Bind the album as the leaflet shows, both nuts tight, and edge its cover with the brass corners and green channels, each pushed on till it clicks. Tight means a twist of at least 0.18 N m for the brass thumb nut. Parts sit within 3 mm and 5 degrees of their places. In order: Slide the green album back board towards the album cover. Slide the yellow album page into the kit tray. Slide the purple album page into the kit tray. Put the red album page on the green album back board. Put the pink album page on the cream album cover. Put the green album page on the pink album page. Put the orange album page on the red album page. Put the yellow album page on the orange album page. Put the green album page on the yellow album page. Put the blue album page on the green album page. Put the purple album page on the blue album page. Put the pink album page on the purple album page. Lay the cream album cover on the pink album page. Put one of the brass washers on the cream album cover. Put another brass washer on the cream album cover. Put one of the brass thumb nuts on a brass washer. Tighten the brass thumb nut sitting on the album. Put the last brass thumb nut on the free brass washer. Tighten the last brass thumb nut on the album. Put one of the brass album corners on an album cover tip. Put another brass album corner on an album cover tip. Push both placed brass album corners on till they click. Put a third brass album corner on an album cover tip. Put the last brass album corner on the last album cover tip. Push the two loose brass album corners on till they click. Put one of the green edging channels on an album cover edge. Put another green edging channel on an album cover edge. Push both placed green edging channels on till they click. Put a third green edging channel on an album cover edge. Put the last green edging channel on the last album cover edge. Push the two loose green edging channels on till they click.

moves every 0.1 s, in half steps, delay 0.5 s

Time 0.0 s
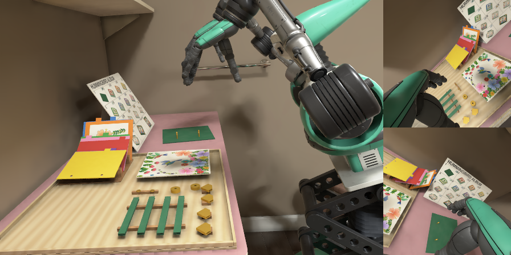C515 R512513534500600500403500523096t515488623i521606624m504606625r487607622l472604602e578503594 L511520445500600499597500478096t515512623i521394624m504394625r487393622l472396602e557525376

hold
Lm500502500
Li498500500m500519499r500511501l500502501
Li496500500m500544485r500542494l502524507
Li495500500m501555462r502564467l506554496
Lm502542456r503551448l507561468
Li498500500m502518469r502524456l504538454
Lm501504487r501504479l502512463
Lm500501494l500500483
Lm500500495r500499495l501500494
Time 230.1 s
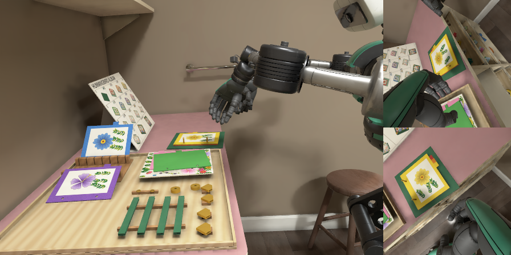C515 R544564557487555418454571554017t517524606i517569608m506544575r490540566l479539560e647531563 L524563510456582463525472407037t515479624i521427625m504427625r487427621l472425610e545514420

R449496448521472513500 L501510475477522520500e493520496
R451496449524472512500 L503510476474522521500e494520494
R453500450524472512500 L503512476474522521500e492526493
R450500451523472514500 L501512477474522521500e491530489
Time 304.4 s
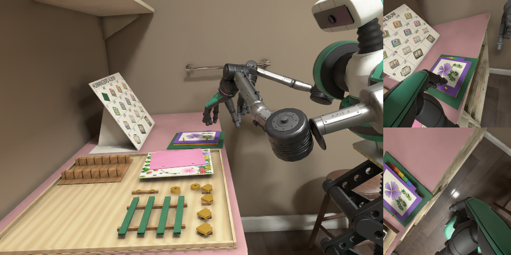C515 R549571582481531407484593534071t515488623i515606624m506544574r490540566l478539560e639559591 L526570529515598514567500426096t516512623i521399626m504394625r487394622l472397603e553553425

Rt500512500i499488500 L499484483477520520500t500485501i500506499m500512500r500511499
Rt500508500i500490497 L500486481475520519500t500489500i500505498m500511500r500511499l501510504
Ri500490490 L501486484474522521500t500489500i500507499m500512500r500511500l500511502
Rt500500498i501488483 L500486485477522520500t500486500i500512500m500512500r500513500l500512501
Rt500504493i501490485e495510496 L501492490486514512500t500487500i500513500m500512500r500513500l500510500
Rt501510486i502491492e488522492 Li500512500m500512500r500512500l500508499
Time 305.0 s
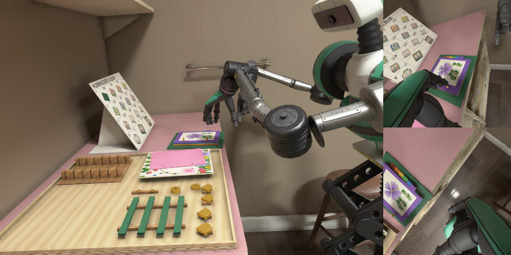C515 R549571582481531407484593534056t515498625i515596626m506544574r490540566l478539560e639559591 L526568527508600504561499420080t515500625i521406627m504403625r487402622l472404607e551548426

R500498500t501511483i502491498e485526489 Lt500498500i500505500m500505500r500505500l500503500
R485494493504498508500t501510488i501495500e487510496 L499498496494504505500t500499500i500505500m500504500r500504500l500503500
R457488482513494519500t501510494i500496500e486492506 L501494490486514512500t500497500i500502500r500502500l500501500
R436484469521490527500i499500500e477482512 L501492484479520519500t501487497i500507499m500504499
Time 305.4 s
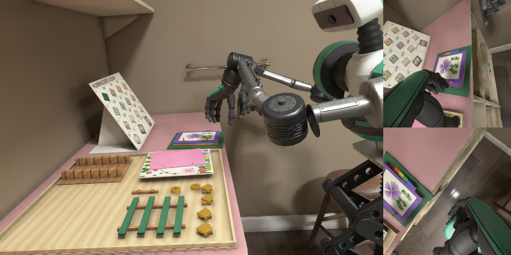C515 R549571582481531407484593534042t515504624i515579612m506544574r490540566l478539560e638560591 L525566522492599487549492413053t515485625i521417625m504418625r487417622l473419610e550542427

R425482458523486528500t500503499i501493498m500500499r500500499l501500499e469472518 L500492481477522520500t500498500i500501500m500501500
R422482448521480526500t499497500i500499500m501500500r500499500l501500500e460462519 L500494481475522519500t500503500
R422486442521476521500t500502500r500499500e450452520 L502498482474522521500
R429488444519478519500t500506499i500496499m500500499r500500499l500500499 L501496484479520521500
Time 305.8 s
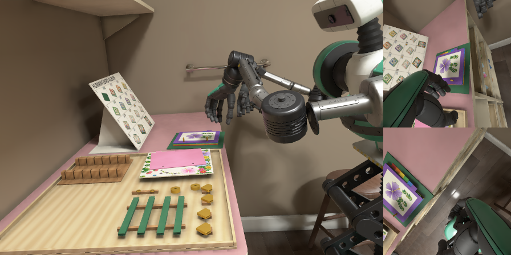C515 R547570581481532407480591535024t516518608i517570608m506544574r490540566l478539560e635562590 L525566521489598484546491412039t515480625i521426625m504426625r487425621l473424609e550541427

R446492452515480513500t501514496i502488495m500500497r500500497l500500498 L501500484483516515500
R456494461513482511500t501500500i500501500m499500500r500501500l500500501e465452510 L500500485483514514500
R454496465513484512500t500497501i499506502l500500501e453496496 L500500487483514514500
R447496456515480513500m500500502r500500502e431538480 L500502485481516515500
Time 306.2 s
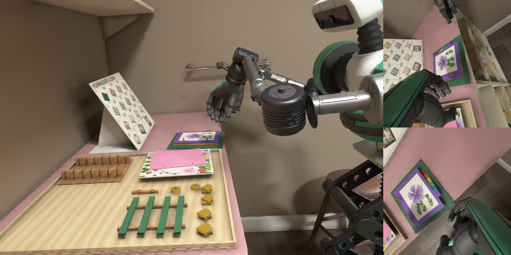C515 R533567573485542411462581545017t517522606i518566607m506544574r490540566l479539559e630557593 L524564518473592472535482408032t515475624i521428625m504428625r487427621l473425609e550537427

R442496446517476514500 L500504481480518517500
R439498441519472514500 L498506479477520520500
R440498439520472515500 L500504479477522520500
R443500440523472514500 L502506480477522520500
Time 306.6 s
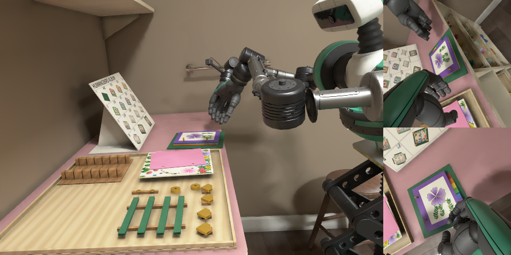C515 R521566563495552415446570546006t517531604i518560605m506544572r490540564l479539558e620544596 L523564514457583464526473407036t515479624i521427625m504428625r487427621l473425609e549534426

R447500441523472514500 L500510479477522520500
R449502442522472515500 L498512479475522519500
R450504445522474515500 L499510477474522521500e499480483
R452506445522474515500 L501510477476522522500
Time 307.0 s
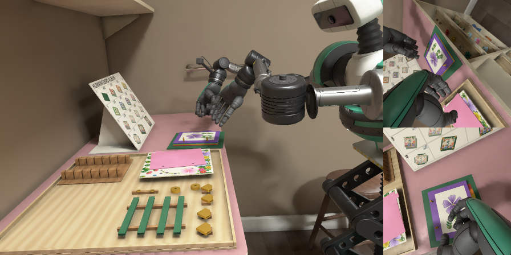C515 R509566552504562421432559543015t517525606i517569608m506544574r490540566l479539560e604552591 L522564510442570459518462409036t515479624i521427625m504428625r487427621l473425609e549531424

R454506446522474515500 L501512477477522520500
R455508448524474516500 L501514477475522519500
R459508449524474516500 L499514477475520519500
R461510450524476516500 L499512477477520520500
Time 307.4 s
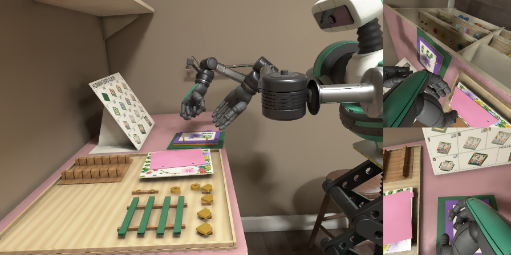C515 R496567539514576437417543534016t517525606i517569608m506544574r490540566l479539560e585555580 L521566505424550460509446416036t515479624i521427625m504428625r487427621l473425609e548527421

R463510451524476516500 L498510479480518517500
R465510451526476517500 L500506487488512511500
R467510452526478517500
R469510452526478517500 L500500500
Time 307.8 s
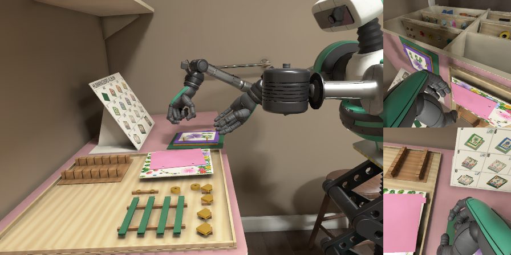C515 R487568529516586452408530525016t517525606i517569608m506544574r490540566l479539560e577554573 L521567501412533465505435424036t515479624i521427625m504428625r487427621l473425609e548525418

R470512455526478517500
R470512455526480517500
R473510458524482516500
R485504474516488509500
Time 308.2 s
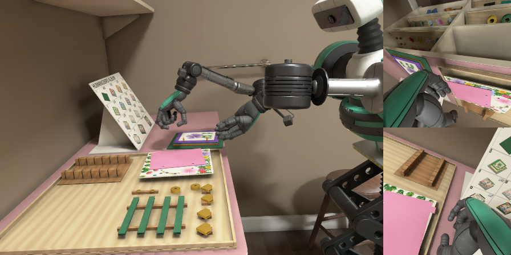C515 R478571518512596475402515510016t517525606i517569608m506544574r490540566l479539560e568552563 L520569497405517474505426433036t515479624i521427625m504428625r487427621l473425609e548523415

R496502492505496504500e498494499
hold
hold
hold
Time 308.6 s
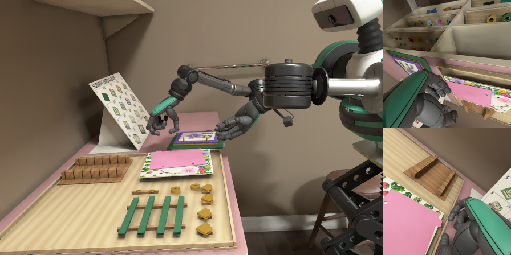C515 R472573510504600493400504497016t517525606i517569608m506544574r490540566l479539560e564550557 L520569497405517474505426433036t515479624i521427625m504428625r487427621l473425609e548523415

R498502499
R486528510
R476554522
R479562521500498500500
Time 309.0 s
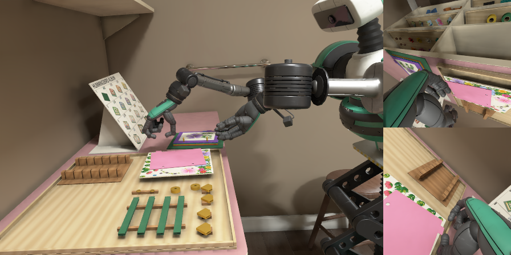C515 R470574507500600500400500492016t517525606i517569608m506544574r490540566l479539560e563549555 L520569497405517474505426433036t515479624i521427625m504428625r487427621l473425609e548523415

R488552511
R497534503
R500520500
R500508500
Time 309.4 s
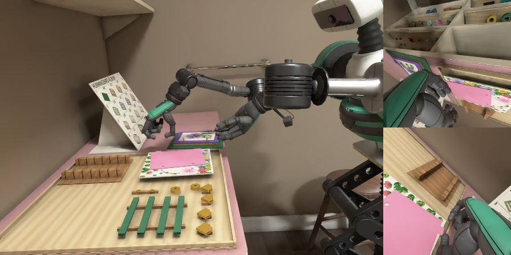C515 R468576508500600500400500492016t517525606i517569608m506544574r490540566l479539560e563550555 L520569497405517474505426433036t515479624i521427625m504428625r487427621l473425609e548523415

hold
hold
hold
hold
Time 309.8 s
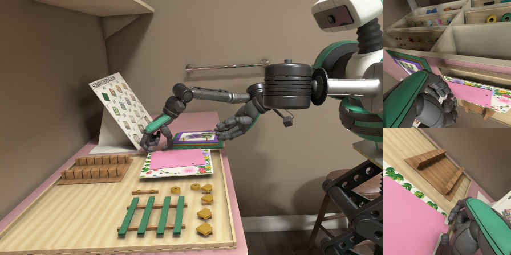C515 R465588511501600500400501491016t517525606i517569608m506544574r490540566l479539560e563554554 L520569497405517474505426433036t515479624i521427625m504428625r487427621l473425609e548523415

hold
R502500501i500501500
hold
hold
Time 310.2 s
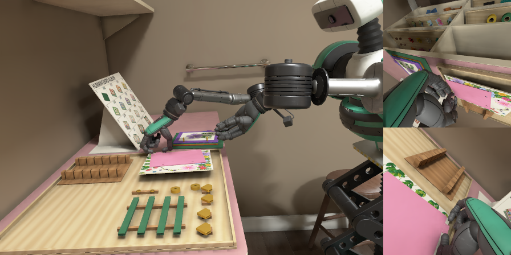C515 R465589511500600500400500491016t517525606i517569607m506544574r490540566l479539560e564554554 L520569497405517474505426433036t515479624i521427625m504428625r487427621l473425609e548523415

hold
Rt501505500i501496500
hold
Ri500496500
Rt500502500i500496501
Ri500496501
Rt500501500i501496501
Rt500502500i501495500
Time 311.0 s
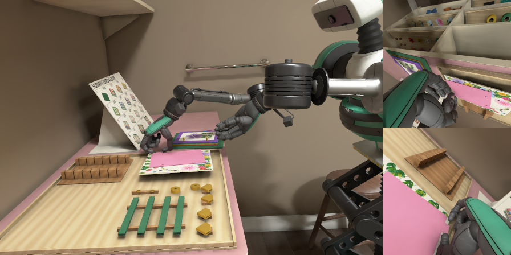C515 R465589511500600500400500491011t518528606i518566607m506544574r490540566l479539560e564554554 L520569497405517474505426433036t515479624i521427625m504428625r487427621l473425609e548523415

Rt500503500i500495500
Rt500503498i500496498
Rt501513493i502488492m500500497r500500498l500500498
Rt503521487i505481486r500500497l501500497
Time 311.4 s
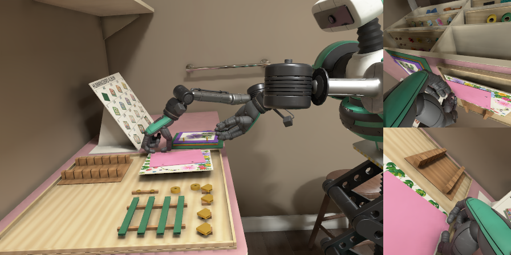C515 R465589511500600500400500491007t518530606i518563608m506544574r490540566l479539560e564554554 L520569497405517474505426433036t515479624i521427625m504428625r487427621l473425609e548523415

Rt503523486i505479485m500500497
Rt503524485i505477484m500500497r500500497l501501497
Rm500500497r500500497
Rt503524485m500500497l500500498
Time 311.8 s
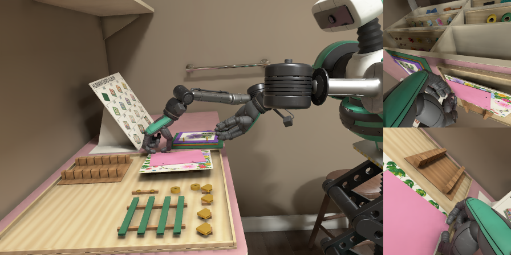C515 R465589511500600500400500491006t517531607i518561608m506544573r490540566l479539559e564554554 L520569497405517474505426433036t515479624i521427625m504428625r487427621l473425609e548523415

Rm500500497r500500497l500500498
Rt502517490i503485491m500500497l500500498
Rm500500497r500500497l500501498
Rt499493504i498509505m500500505r500500505l500499504
Rt499487503i498515504
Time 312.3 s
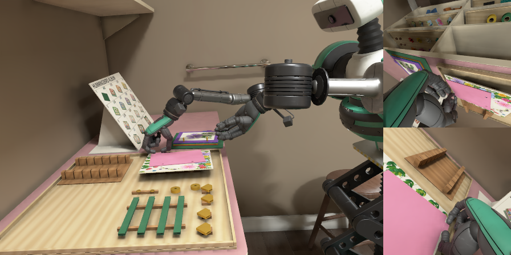C515 R465589511500600500400500491006t518531607i518561609m507544569r491540562l479540555e564554554 L520569497405517474505426433036t515479624i521427625m504428625r487427621l473425609e548523415

Rt498484503i497517503
Rt499487503m500500502l500500502
Rt499490502i499506500m500500503r499500502l500500502
Rt500494500i500502500
